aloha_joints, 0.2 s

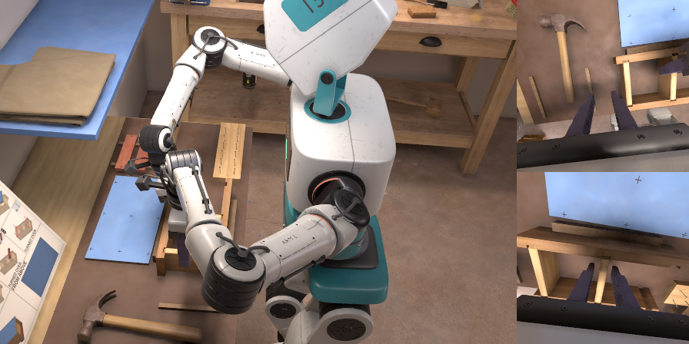R joints 103 10 -112 89 -61 76 71, 379 -7 912, -26 0 -96, -2 -100 0, 36. L joints 115 50 -105 125 105 -85 71, 359 189 1000, 0 0 -100, -2 -100 0, 36. Torso joints 370. Base. Camera 235 1003 1974, -2 -75 -66, -100 -3 6
[2.009, 0.876, -1.833, 2.177, 1.841, -1.480, 1.234, 0.28, 1.792, 0.174, -1.951, 1.557, -1.069, 1.321, 1.247, 0.28, 0.370, 0.000, 0.000, 0.000]

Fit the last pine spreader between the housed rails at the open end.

[2.009, 0.875, -1.833, 2.176, 1.841, -1.480, 1.235, 0.28, 1.848, 0.212, -1.916, 1.577, -1.026, 1.372, 1.264, 0.28, 0.370, 0.000, 0.000, 0.000]
